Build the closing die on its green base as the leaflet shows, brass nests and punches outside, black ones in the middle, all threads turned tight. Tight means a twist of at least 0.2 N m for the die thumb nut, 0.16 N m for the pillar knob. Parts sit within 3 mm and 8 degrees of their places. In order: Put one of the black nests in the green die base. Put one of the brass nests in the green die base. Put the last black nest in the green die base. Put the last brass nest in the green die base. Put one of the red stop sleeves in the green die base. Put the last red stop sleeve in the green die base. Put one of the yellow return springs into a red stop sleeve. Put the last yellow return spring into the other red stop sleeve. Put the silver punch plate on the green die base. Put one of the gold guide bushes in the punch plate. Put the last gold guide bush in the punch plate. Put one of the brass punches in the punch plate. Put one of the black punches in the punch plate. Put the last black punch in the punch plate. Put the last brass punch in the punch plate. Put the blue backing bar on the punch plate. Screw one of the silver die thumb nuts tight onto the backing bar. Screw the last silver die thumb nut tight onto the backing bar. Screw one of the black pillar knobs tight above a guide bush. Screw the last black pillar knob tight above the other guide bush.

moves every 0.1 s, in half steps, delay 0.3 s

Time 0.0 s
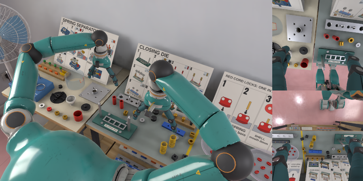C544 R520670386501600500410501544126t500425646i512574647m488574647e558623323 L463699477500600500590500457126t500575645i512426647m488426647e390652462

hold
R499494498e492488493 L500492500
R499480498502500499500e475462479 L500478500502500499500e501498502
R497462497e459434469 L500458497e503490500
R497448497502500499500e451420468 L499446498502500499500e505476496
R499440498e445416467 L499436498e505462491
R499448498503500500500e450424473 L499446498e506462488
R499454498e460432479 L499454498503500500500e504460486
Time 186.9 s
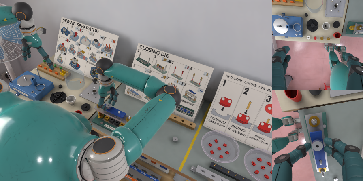C544 R471713444500600500549500587029t500476645i512523646m488522646e532655401 L395664465501600501587500452126t500575645i512426647m488426647e324623448

R499502501500386500500t500504500i500496500m500496500
R499502501500408500500t500505500m500495500
R500502500500436500500t500505500i500496500
R500502500500466500500t500502500i500496500m500495500
R500500500t500499500i500496500m500495500
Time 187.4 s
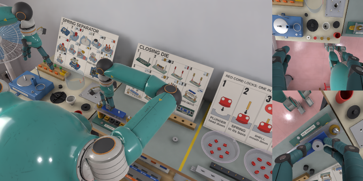C544 R471713443500600500454500589028t500477645i512522646m488522646e532653401 L395664465501600501587500452126t500575645i512426647m488426647e324623448

Ri500496500m500495500
Ri500495500m500501500
R500500500500504500500t500506498i500497499m500496498
R501500499500522500500t500516494i500490496m500489495
R501500499500546500500t500522490i500485493m500483493
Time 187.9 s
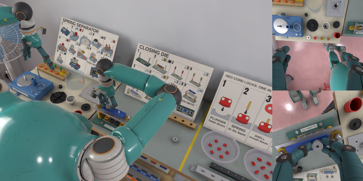C544 R471713444500600500430500571020t500478646i512516647m488515647e532653401 L395664465501600501588500452126t500575645i512426647m488426647e324623448

R500500500500578500500t500520492
R500500500500604500500i500485494
R500500500500618500500
R500500500500620500500t500520491i500484493m500483493
R500500500500620500500t500523489i500482492m500481492
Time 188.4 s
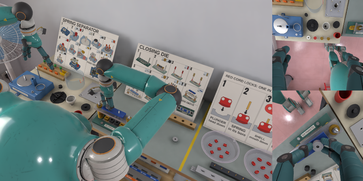C544 R471713443500600500457500590016t500482645i512514646m488514646e532654401 L395664465501600501587500452126t500575645i512426647m488426647e324623448

R500500500501618499500t500526487i500480491m500479491
R500500500501618499500t500527486i500479490m500478490
R501500499500620500500
R503498500500620500500
R501498499500618500500
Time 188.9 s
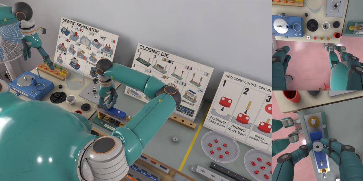C544 R471713443500600500561500579015t500482645i512514646m488514646e532655401 L395664465501600501587500452126t500575645i512426647m488426647e324623448

R500500500501618499500e499514499
R500500500501620499500
R500500500500620500500
R500500500501620501500
R499500499501620499500
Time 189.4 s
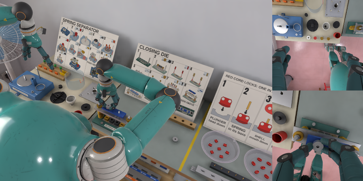C544 R471713444500600500595500470015t500482644i512514646m488514646e532657401 L395664465501600501587500452126t500575645i512426647m488426647e324623448

R499500499501620499500
R500500500500618500500
R500500500501618501500
R499500499501618499500
R499500499501620499500
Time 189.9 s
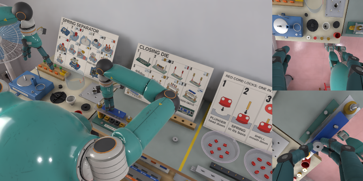C544 R471713443500600500515500401015t500482644i512514646m488514646e531660401 L395664465501600501587500452126t500575645i512426647m488426647e324623448

R499500501500620500500
R499500501500620500500
R499500501501618499500e496520499
R497500500501616499500
R497500500500594500500
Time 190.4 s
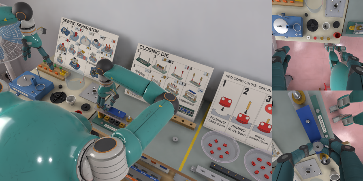C544 R471713443500600499419500442015t500482644i512514646m488514646e531663401 L395664465500600501587500452126t500575645i512426647m488426647e324623448

R499500501500564500500t500520491i500484493m500483493
R500500500500532500500t500507497i500495498m500494498
Rt500499500i500501500m500501500
R500498500501502499500t500498500i500502500m500502500
R500496500500498500500t500498500i500503500m500503500
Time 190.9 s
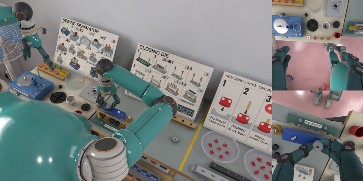C544 R471713443500600499402500520015t500482645i512514646m488514646e530667400 L395664465500600501587500452126t500575645i512426647m488426647e324623448

R500498500500478500500t500497500i500503500m500503500
R500498500500452500500i500503500m500503500
R500500500500420500500i500503500m500503500
R500500500500396500500t500501500i500504500m500504500
R500500500500384500500t500500501
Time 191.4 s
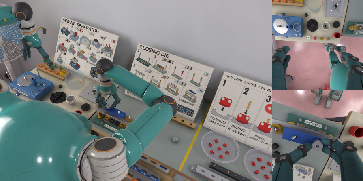C544 R471713443500600500401500511023t500478645i512518646m488518646e530666400 L395664465501600501587500452126t500575645i512426647m488426647e324623448

R500500500499380501500
R500500500497382500500t500499500
R501498501500382500500
R500500500500380500500i500501501
R500500500500382500500m500501500
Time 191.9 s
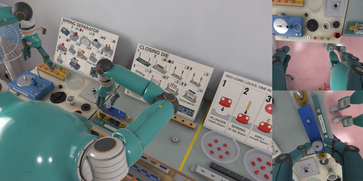C544 R471713443500600500437500423028t500477646i512522646m488522646e531663401 L395664465501600501587500452126t500575645i512426647m488426647e324623448

R500500500499382501500
R500500500499380501500
R500500500500380500500
R500500500500380500500
R500500500500380500500
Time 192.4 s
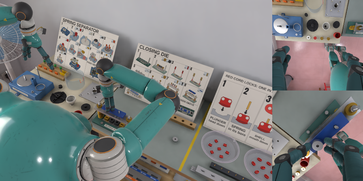C544 R471713443500600500540500409030t500476645i512523647m488523646e532660401 L395664465501600501587500452126t500575645i512426647m488426647e324623448

R500500500500382500500
R500500500500382500500
R500500500497380500500
R500500500497382500500
R500500500500382500500
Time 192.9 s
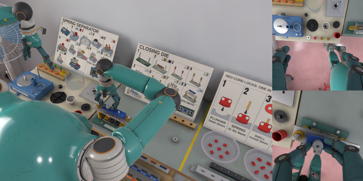C544 R471713443500600500599500485030t500476645i512523647m488523646e532657401 L395664465501600501587500452126t500575645i512426647m488426647e324623448

R500500500500382500500
R501498501499380501500
R501498501499380501500
R500500500500382500500
R499502499500382500500
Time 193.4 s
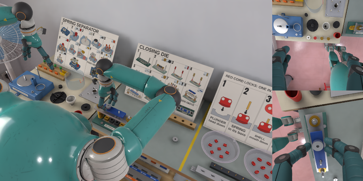C544 R471713443500600500548500588030t500476645i512523647m488523646e532655401 L395664465501600501587500452126t500575645i512426647m488426647e324623448

R500502500499386501500t500503500i500495499m500497500
R500502500499408501500t500504500i500494499m500496500
R500502500500436500500t500504500m500496500
R500500500500466500500t500504500i500495500m500496500
Rt500499500i500496500m500496500
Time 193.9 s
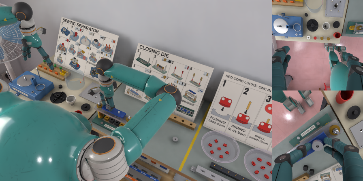C544 R471713443500600500446500584027t500478645i512521647m488522646e532654401 L395664465501600501587500452126t500575645i512426647m488426647e324623448

Ri500496500m500496500
Ri500501500m500496500
R500502500501504499500i500501500m500496500
R500502500501522499500m500495500
R500500500500546500500t500510497i500492498m500494498
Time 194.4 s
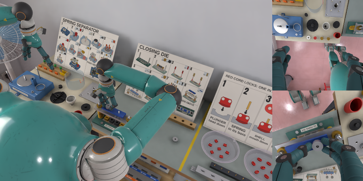C544 R471713443499600500430500571020t500478645i512516647m488516646e532653401 L395664465501600501587500452126t500575645i512426647m488426647e324623448

R501500499500578500500t500517494i500486495m500489495
R501500499500604500500t500513495i500489496m500491495
R499500499500616500500t500515494i500488495m500489495
R499500499500620500500t500517493i500486495m500487495
R500500500500620500500t500520491i500484493m500485494
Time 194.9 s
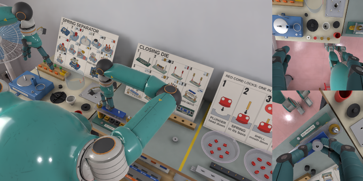C544 R471713444500600500466500594016t500481645i512515646m488513646e532654401 L395664465500600501587500452126t500575645i512426647m488426647e324623448

R499500501500620500500t500522489i500482492m500483492
R499498501501620499500t500525488i500480491m500482492
R499498501501620499500t500526487i500479490m500481491
R500498500503618500500
R500498500503618500500
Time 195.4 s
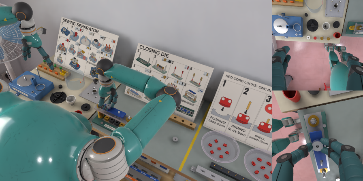C544 R471713443500600499570501572015t500481644i512514646m488513646e532655401 L395664465501600501587500452126t500575645i512426647m488426647e324623448

R500500500500620500500
R500500500500620500500e497516500
R500498500500618500500
R500498500501620499500
R501500501501620499500
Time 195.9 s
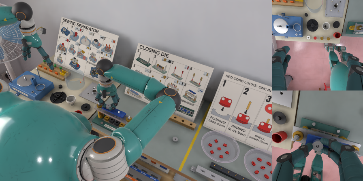C544 R471713443500600500595500470015t500482644i512514646m488513646e532657401 L395664465501600501587500452126t500575645i512426647m488426647e324623448

R500500500500618500500
R500498500500620500500
R501500499501620499500
R501500499501620499500
R501498499500620500500
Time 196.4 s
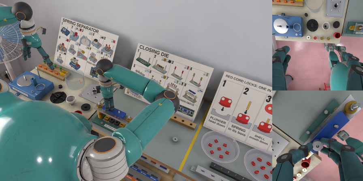C544 R471713444500600500516500401015t500482644i512514646m488513646e531660401 L395664465501600501588500452126t500575645i512426647m488426647e324623448

R501500499500620500500
R501500499501620499500
R501498499501618499500e503492500
R500498497500614500500
R499498499500592500500
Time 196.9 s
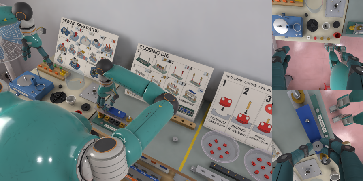C544 R471713444500600500418500442015t500482644i512514646m488513646e531663401 L395664466501600501588500452126t500575645i512426647m488426647e324623448

R500498500500564500500t500519491i500483493m500486494
R500498500501532499500t500507498i500494498m500495498
R499498499501510499500t500499500i500501500m500501500
R499496499500502500500t500498500i500502500m500502500
R499496499500496500500t500497500i500503500m500503500
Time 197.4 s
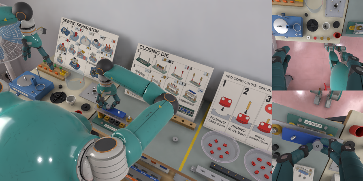C544 R471713444500600499402500521015t500481644i512514646m488513646e531664401 L395664465501600501587500452126t500575645i512426647m488426647e324623448

R500496500500478500500i500503500m500503500
R500498500500454500500t500498500
R500500500499422501500i500503500m500502500
R500500500499394501500t500501500i500504500m500505500
R501500501500384500500t500501500
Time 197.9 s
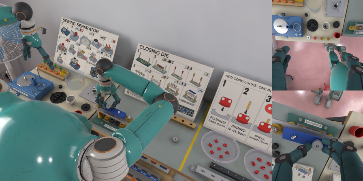C544 R471713444500600500401500512023t500477645i512518646m488517646e531663401 L395664465501600501587500452126t500575645i512426647m488426647e324623448

R501500499500382500500t500500501
R501500499500380500500
R500500500499380501500
R499500501497382500500
R500500500500382500500
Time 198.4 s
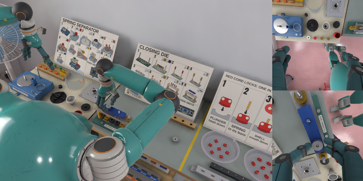C544 R471713443500600500428500431027t500477645i512522646m488522646e531660401 L395664465501600501588500452126t500575645i512426647m488426647e324623448

R500500500500380500500
R500500500500382500500
R500500500500380500500
R500500500499380501500
R500500500499382501500
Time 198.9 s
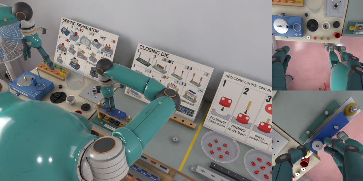C544 R471713443500600500541500409028t500477646i512522646m488522646e532658401 L395664465501600501587500452126t500575645i512426647m488426647e324623448

R500500500500382500500
R500500500500380500500
R501498501500380500500
R501498501500382500500
R500500500500382500500
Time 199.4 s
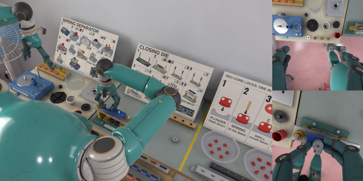C544 R471713443500600500600500495028t500477646i512522646m488522646e532656401 L395664465501600501587500452126t500575645i512426647m488426647e324623448

R499502499497380500500
R500500500497380500500
R500500500500382500500
R500500500500382500500
R500500500500380500500
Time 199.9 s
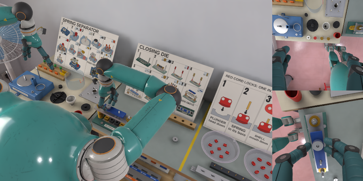C544 R471713443500600499548500587028t500477646i512522646m488522646e532654401 L395664465501600501587500452126t500575645i512426647m488426647e324623448

R500500500499384501500t500505499i500496500m500497500
R500502500499408501500t500506499m500496500
R500502500500436500500t500506500i500496501
R500502500500466500500t500499500i500496500m500496500
Rt500499500i500495500m500496501
